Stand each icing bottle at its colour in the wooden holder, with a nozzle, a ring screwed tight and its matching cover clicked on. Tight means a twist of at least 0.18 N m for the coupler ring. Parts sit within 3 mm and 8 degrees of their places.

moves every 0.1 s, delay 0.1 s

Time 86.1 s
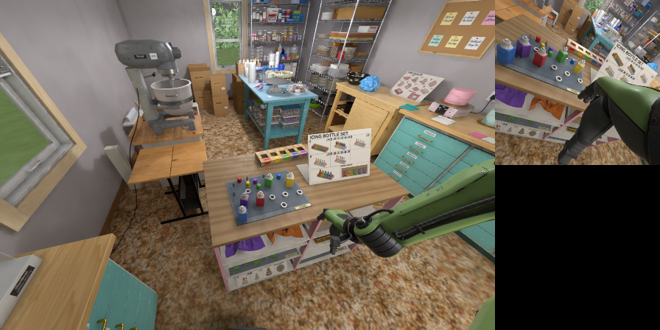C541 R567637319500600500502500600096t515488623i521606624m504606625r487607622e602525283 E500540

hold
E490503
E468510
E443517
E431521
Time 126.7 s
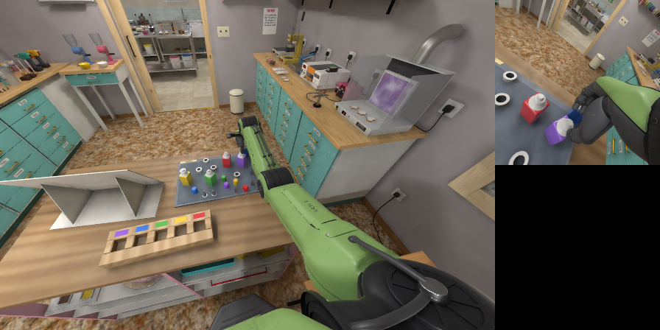C546 R492636413500600500478500598036t515521624i524572626m506573625r490540566e519592320 E483546

R498519503
R498521502
R499515501
R500508500
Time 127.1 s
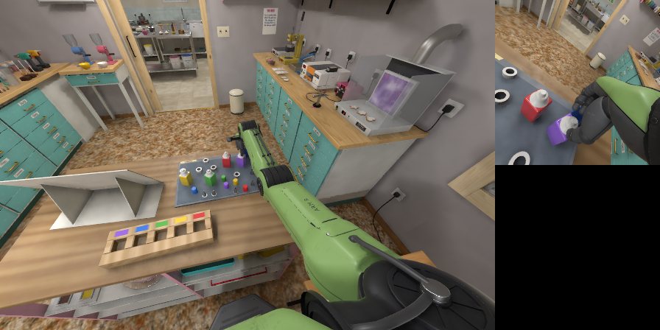C546 R492642414500600499478501598036t515521624i524572626m506573625r490540566e519590320 E483546

hold
R500500500
hold
Rt500505500i500495500m500496500
Rt500506500m500495500
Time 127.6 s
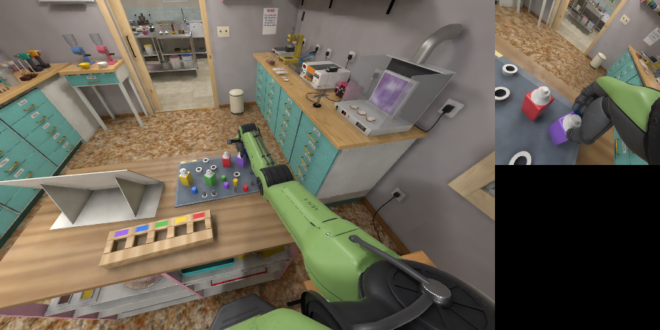C546 R492644414500600500478500598036t515521624i524572626m506573625r490540566e519590320 E483546

Ri500494500m500495500
Rt500505500i500494500m500495500
Rt500499500i500494500m500495500
Ri500494500m500495500
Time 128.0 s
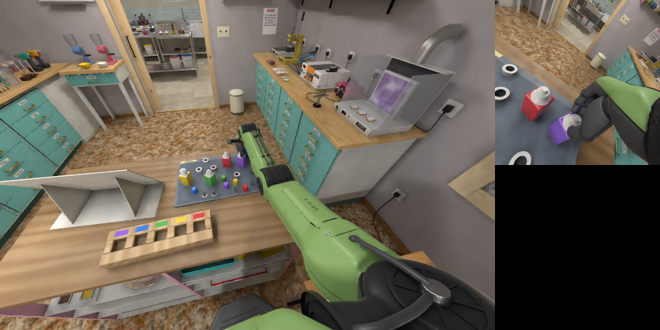C546 R492644414500600500478500598025t515527625i524565626m506567625r490540566e519590320 E483546

Ri500494500m500495500
Ri500494500m500495500
Ri500500499m500495500
Rm500495500
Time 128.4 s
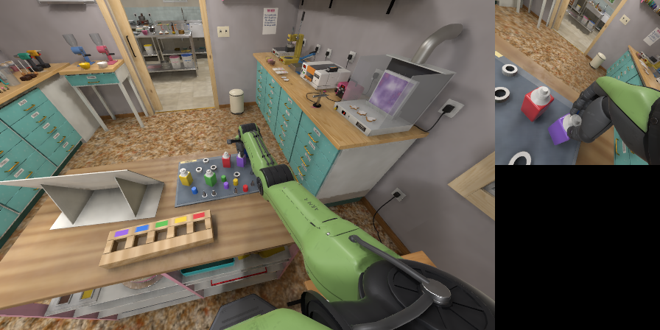C546 R492644414500600500478500598020t515525625i524559626m506561625r490540566e519590320 E483546

Rt500503500i500498500m500499500
Rt501510498i499494499m500498498r500500499
Rt501516496i499491498m500495497r500500497
hold
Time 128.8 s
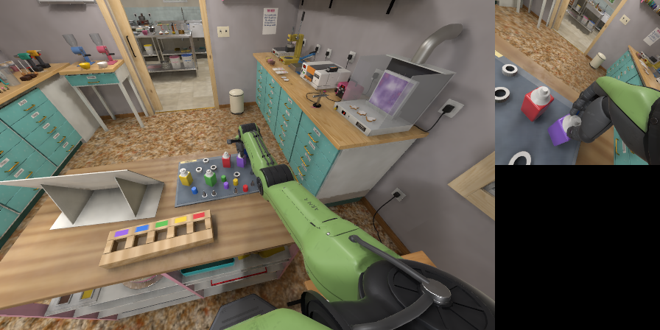C546 R492644414500600500478500598018t515525625i524557626m506559626r490540566e519590320 E483546

Rt501513497r500500497
Rr500500497
hold
Rr500500497
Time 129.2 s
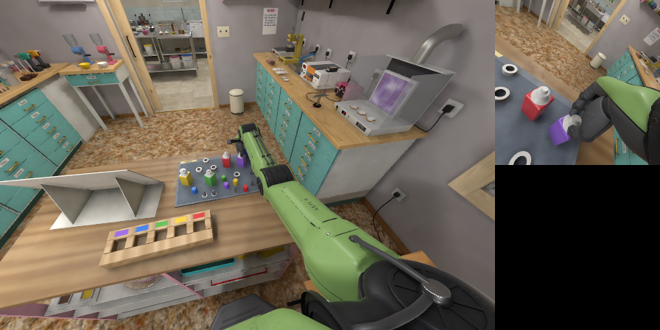C546 R492644414500600500478500598016t515527624i524557625m506559625r490540562e519590320 E483546

hold
R500498500r500501497
R500489500
R500479499
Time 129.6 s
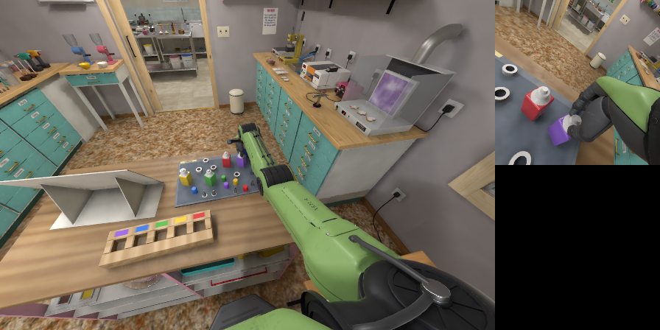C546 R492644414500600499478501598016t515527624i524557625m506559625r490541558e519590320 E483546

R502471492r500501498
R506471482500501500500t501513497i498493498m500494497
R510481470t501515496i498492497m500493496r500501499
R513492461500502500500t501517495i498491497m499492496
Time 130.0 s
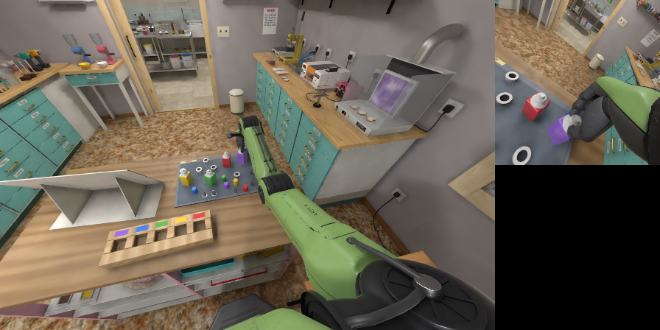C546 R493633409500600500479500598016t515527624i524557626m506559625r490542556e520596317 E483546

R515499456r500501500
R516499454499502500500
R516499453499502500500
R516500452499502500500
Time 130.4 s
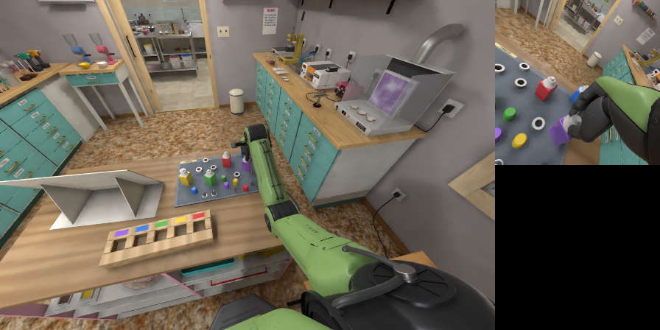C546 R499631390500600501481499598015t515527624i524556626m505559625r490543556e525613305 E483546

R516500452499502500500
R515500452499502500500
R515499453499502500500
R516499454499502500500
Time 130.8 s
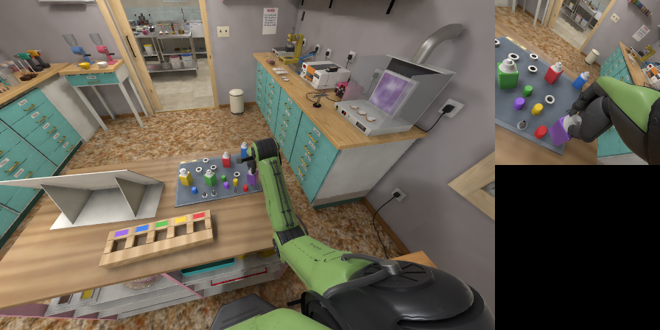C546 R506631370500600501484499599015t515527624i524556626m505559625r490543556e530624291 E483546

R515500457499502500500
R513500461499502500500
R510500468
R508500475499501500500
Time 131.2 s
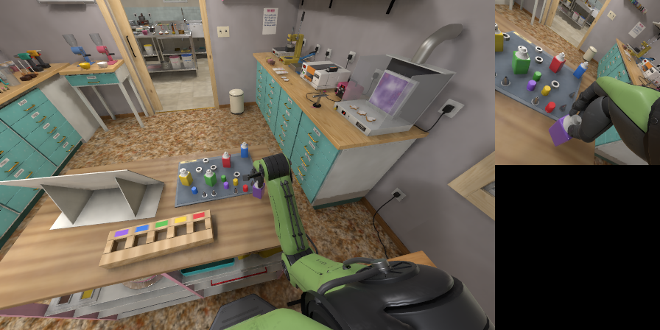C546 R511631353500600501487499599015t515527624i524556626m505559625r490543556e536631279 E483546

R505500485
R502500494
hold
hold
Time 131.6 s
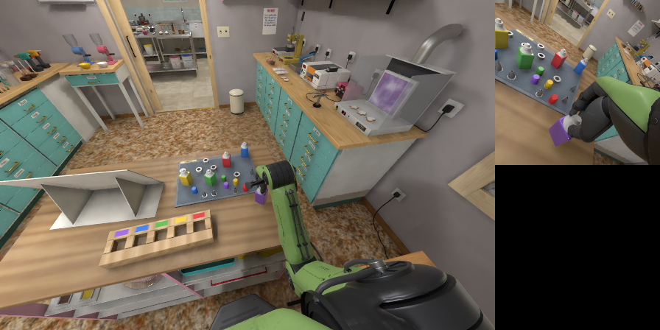C546 R513631347500600500488500599015t515527624i524556626m505559625r490543556e538633274 E483546

B500500501
B500500506
R500499500500500500500 B500500515
B500500524
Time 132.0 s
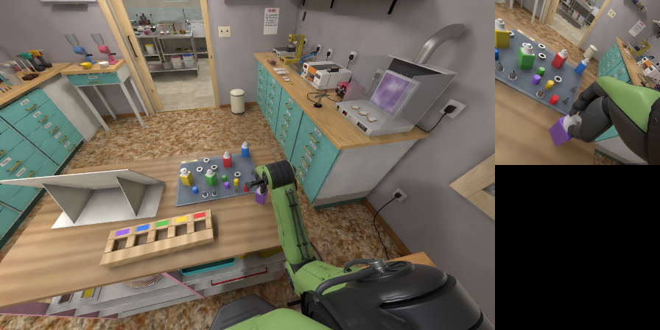C546 R513631347500600500488500599015t515527624i524556626m505559625r490543556e538633274 E483546

R499500500 B500500533
Ri497491496 B500500540
B500500548
R499499500 B500500555
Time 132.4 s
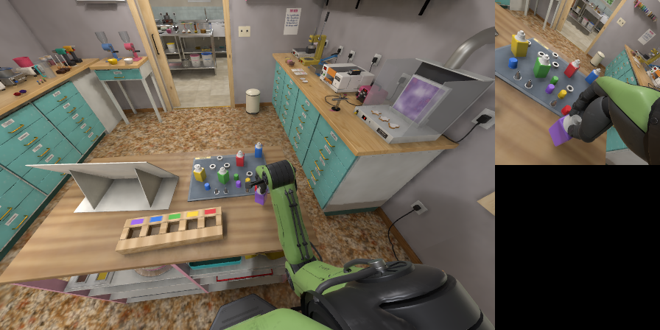C546 R513631347500600500488500599015t515527624i524556625m505559625r490543556e539633274 E483546

B500500562
B500500567
B500500572
B500500577
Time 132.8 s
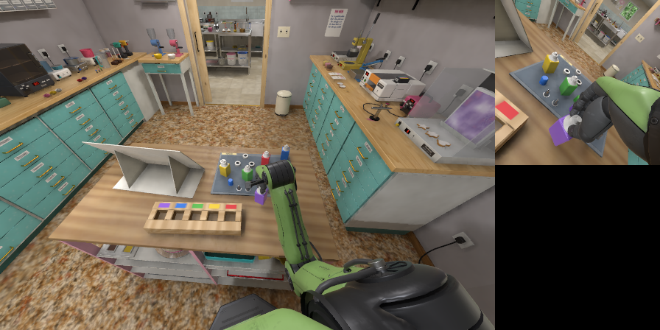C546 R513631347500600500488500599015t515527624i523556625m505559625r490543556e539633273 E483546

B500500580
B500500582
B500500584
B500500585
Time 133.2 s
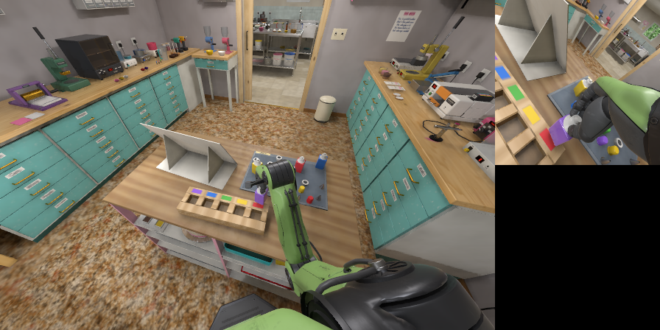C546 R513631347500600500488500599015t515527624i523556625m505559625r490543556e540633273 E483546

B500500585
B500500584
B500500581
B500500578
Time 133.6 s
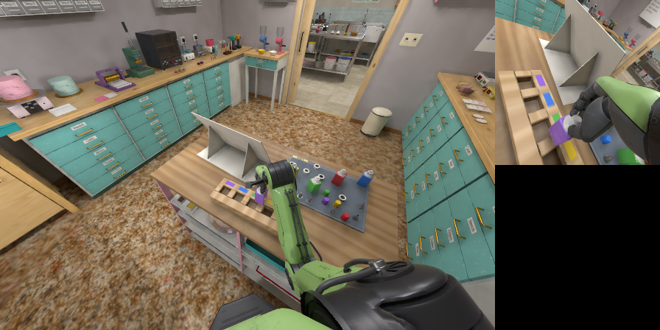C546 R513631347500600500488500599015t515527624i523556625m505559625r490543556e540633273 E483546

B500500574
B500500570
B500500564
B500500557
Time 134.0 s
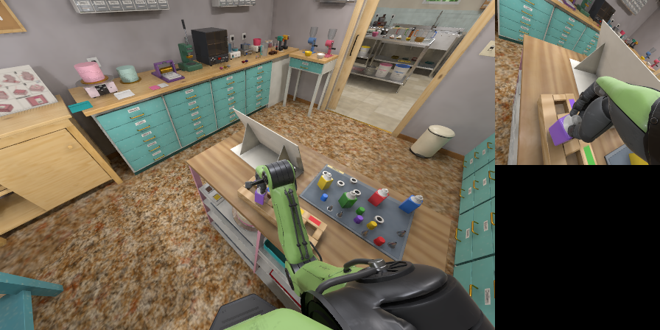C546 R513631347500600500488500599015t515527624i523556625m505559625r490543556e539633274 E483546

B500500550
B500500543
B500500535
B500500526
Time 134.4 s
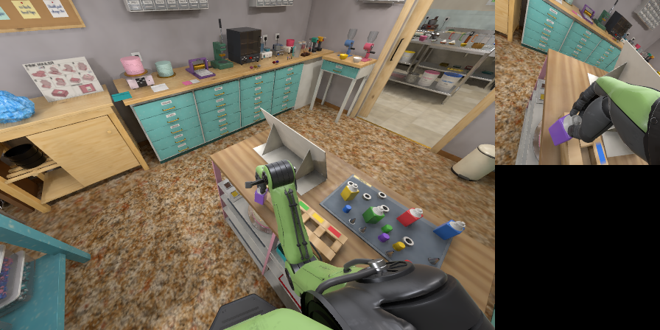C546 R513631347500600500488500599015t515527624i523556625m505559625r490543556e539633274 E483546

B500500518
R501500499 B500500509
hold
R501499500
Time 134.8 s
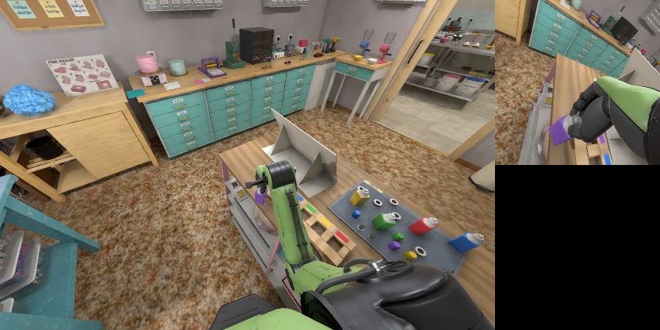C546 R513631347500600500488500599015t515527624i523556625m505559625r490543556e538633274 E483546

hold
hold
R501499501500501500500t500517495m501493497
R511497507500506500500
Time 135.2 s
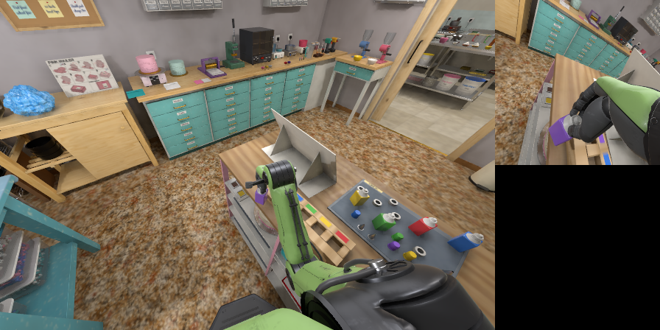C546 R513631347500600500488500599015t515527624i523556625m505559625r490543556e538633274 E483546

R522495514500512500500
R529495519500516500500
R531498521500517500500
R531501521500517500500
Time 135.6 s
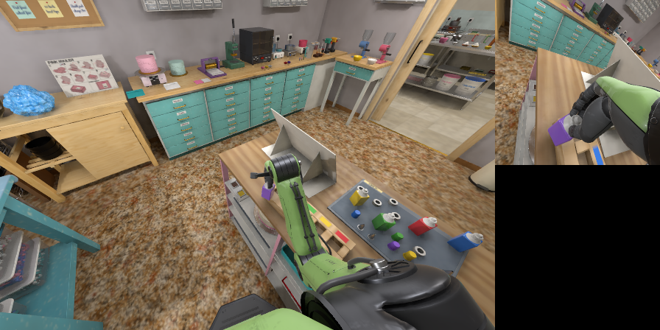C546 R523630353500600500506500600015t513528624i523556625m507559625r490543556e545631279 E483546

R530502519500516500500
R527503517500513500500
R521503514500510499500t503516496m499491497
R513501507
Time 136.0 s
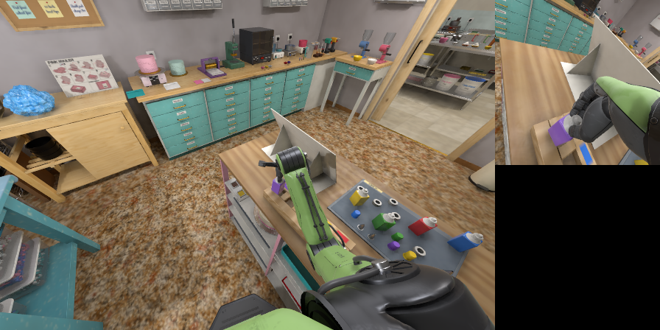C546 R534631361500600500528500596015t513528624i523556625m507560625r490543556e554627284 E483546

R505499502501502500500
hold
hold
R500500499
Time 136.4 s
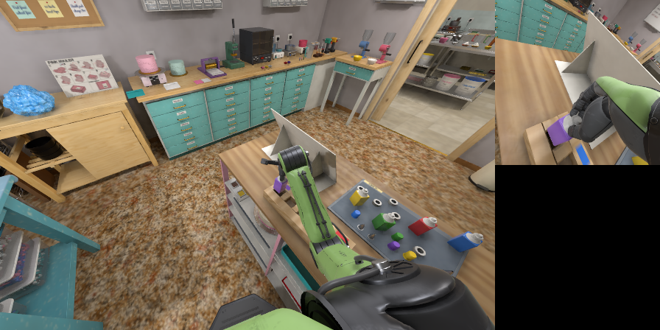C546 R537631362500600500531500595016t514527624i523556625m506559626r490543556e556626285 E483546

R501502499
R502504499
R502504499500501500500
R502504499
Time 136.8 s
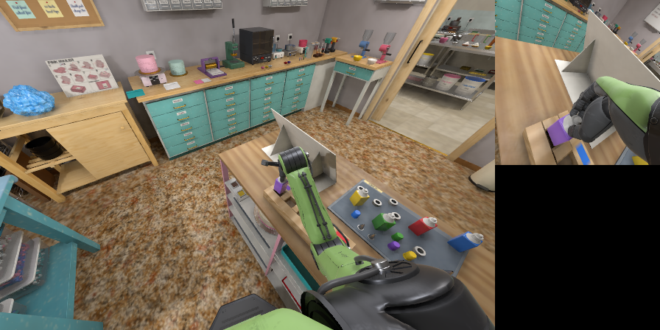C546 R537633362500600500531500595016t514527624i523556625m506559626r490543556e557626284 E483546

R501505499
R500506500
R499505500499499500500
R499505500
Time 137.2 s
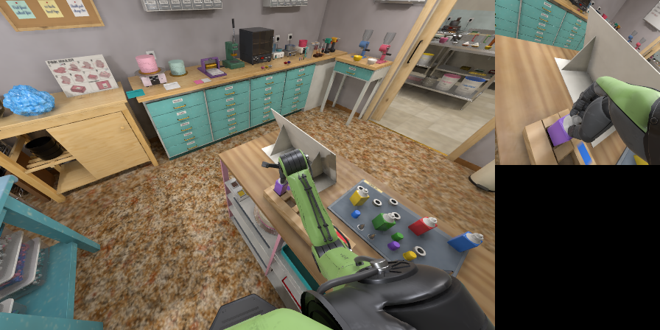C546 R537635362500600500531500595016t515527624i523556625m506559626r490543556e557627283 E483546

R500505500
R500505499
R500505499501499500500
R500505500
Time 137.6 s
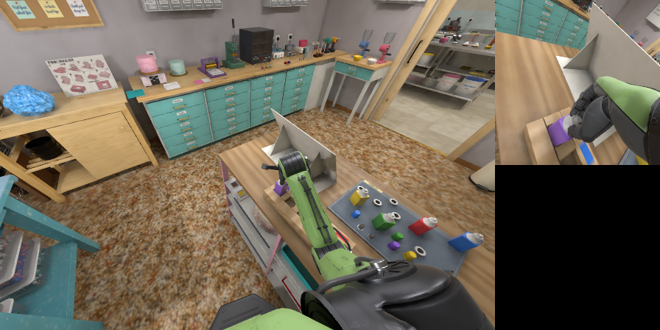C546 R537637362500600500531500595016t515527624i523556625m506559626r490543556e557627282 E483546

R500505500
R500505500
R499506500500499500500
R499505500t502517495i499492497m500492496
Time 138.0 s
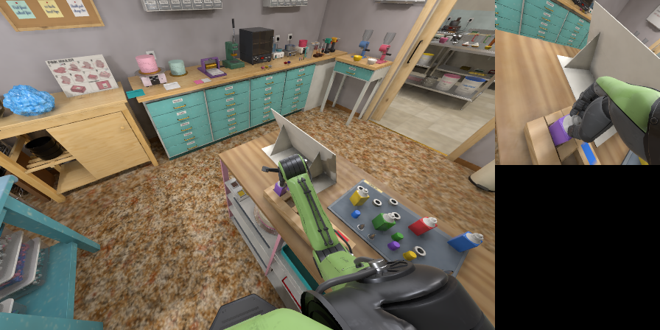C546 R538640362500600500530500595016t515527624i523556625m506559626r490543556e558628280 E483546

R500505500
R500505500
hold
hold
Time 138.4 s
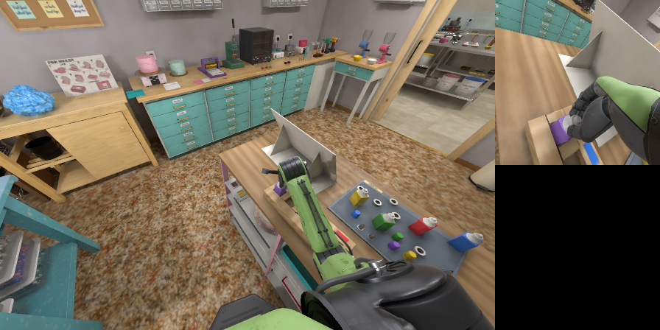C546 R537642362500600500529500596015t515527624i524556625m507558625r490543556e558628279 E483546

hold
Rt501513497i498494498m499494497
Rt500505499i499498499m500498499
R500500500t500499500i500501500m500501500
R500497500t500498500i500502500m500502500
R501485500500501500500t500497500i500503500m500503500
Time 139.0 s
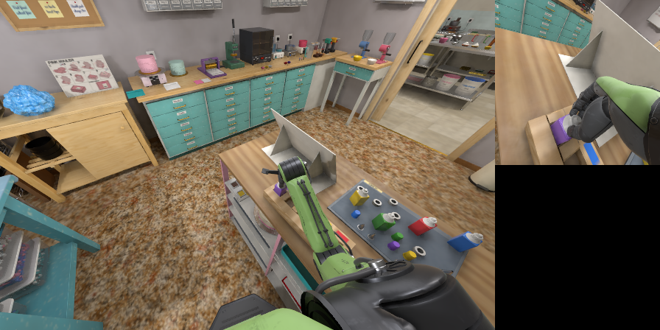C546 R537642362500600500529500596017t515526624i524557625m506559625r490543556e558628279 E483546

R503474497500504500500t500496500i500504500m500504500
R512475485500509500500t500492500i500514500m500512500r500498504
R522486474500514500500t500496500r500499505
R527505469499515500500t499500500r500499505
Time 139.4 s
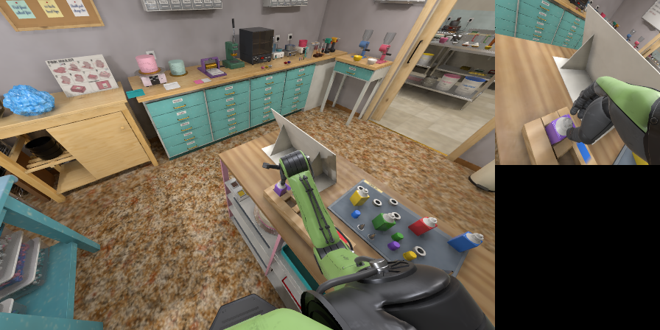C546 R540634359500600500535500594028t515521624i524563625m506565625r490543557e560627281 E483546

R526522470499513500500t500502500r500499505
R521532475500508500500t500502500r500499505
R516533480500504500500r500499504
R513529485500502500500
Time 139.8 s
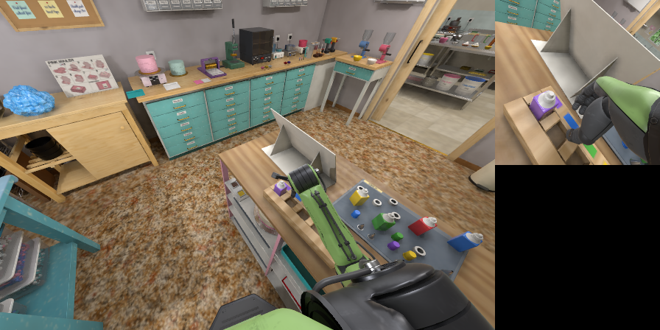C546 R550641347500600500552500586037t515521624i524572625m506572625r490541564e572627269 E483546

R510522489
R505512494500501500500
R501504498
hold
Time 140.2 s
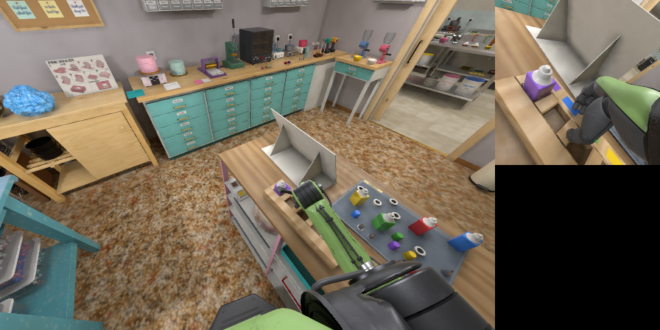C546 R554650342500600500553500585037t515521624i524572625m506572625r490540566e577626261 E483546

hold
hold
hold
B500500492
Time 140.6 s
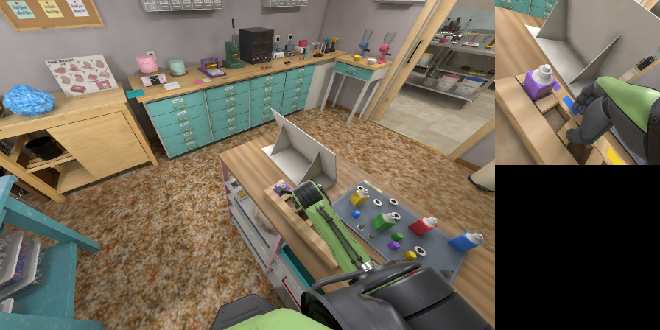C546 R554650342500600500554500584037t515521624i524572625m506572625r490541566e578626260 E483546

B500500478
R501500499 B500500461
B500500448
B500500437
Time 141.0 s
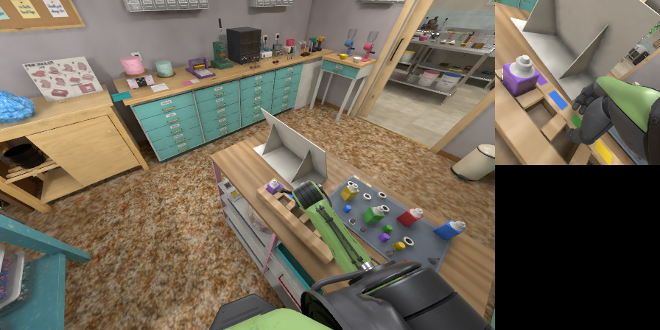C546 R554650342500600500554500584037t515521624i524572625m506572625r490540566e577626262 E483546

B500500430
R500500500 B500500427
B500500429
B500500435
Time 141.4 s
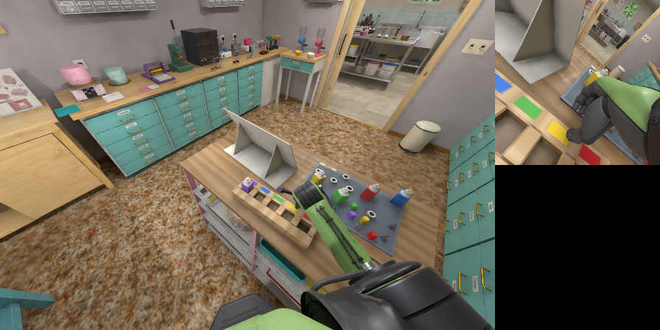C546 R554650342500600500554500584037t515521624i524572625m506572625r490541566e577626262 E483546

B500500444
B500500456
B500500471
R499500500 B500500487
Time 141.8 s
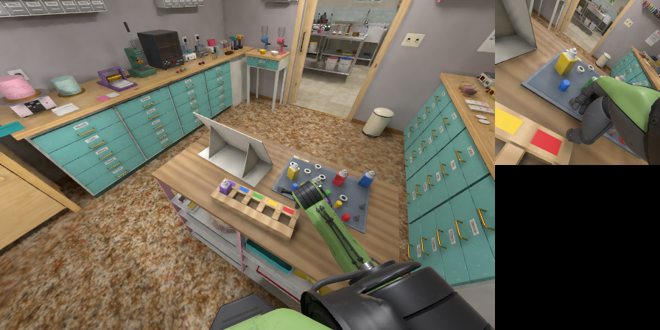C546 R554650342500600500554500584037t515521624i524572625m506572625r490541566e577626261 E483546

R498499501
hold
hold
hold
